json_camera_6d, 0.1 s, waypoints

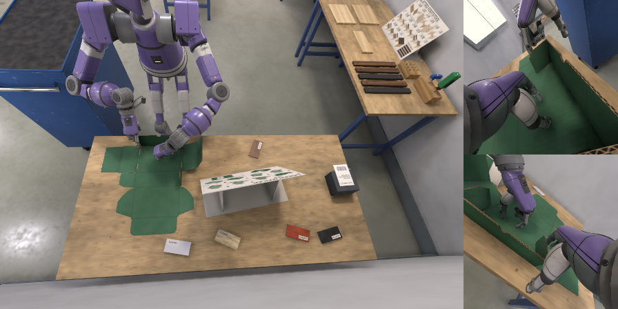R -482 -90 1093, -8 45 89, 15 89 -43, 61, tips 15 -4 125, 14 101 124, 6 44 74, -10 40 66. L -352 9 1110, -7 45 89, 99 -10 13, 25, tips 17 -17 124, 16 -69 124, 7 -44 73, -10 -41 64. Base. Camera 1039, 8 -44 -89
{"right": {"position": [-0.482, -0.090, 1.093], "rotation": [0.985, -0.105, 0.137, 0.154, 0.889, -0.431], "gripper": 0.061, "thumb": [0.015, -0.004, 0.125], "index": [0.014, 0.101, 0.124], "middle": [0.006, 0.044, 0.074], "ring": [-0.010, 0.040, 0.066]}, "left": {"position": [-0.352, 0.009, 1.110], "rotation": [-0.148, -0.890, 0.432, 0.986, -0.100, 0.132], "gripper": 0.025, "thumb": [0.017, -0.017, 0.124], "index": [0.016, -0.069, 0.124], "middle": [0.007, -0.044, 0.073], "ring": [-0.010, -0.041, 0.064]}, "base": [0.000, 0.000, 0.000]}

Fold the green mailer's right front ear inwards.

{"right": {"position": [-0.481, -0.089, 1.094], "rotation": [0.986, -0.102, 0.134, 0.151, 0.890, -0.431], "gripper": 0.061, "thumb": [0.015, -0.004, 0.125], "index": [0.015, 0.098, 0.126], "middle": [0.006, 0.044, 0.075], "ring": [-0.010, 0.040, 0.066]}, "left": {"position": [-0.352, 0.015, 1.126], "rotation": [-0.146, -0.892, 0.428, 0.986, -0.096, 0.135], "gripper": 0.024, "thumb": [0.016, -0.021, 0.124], "index": [0.015, -0.075, 0.125], "middle": [0.007, -0.044, 0.073], "ring": [-0.010, -0.041, 0.065]}, "base": [0.000, 0.000, -0.001]}
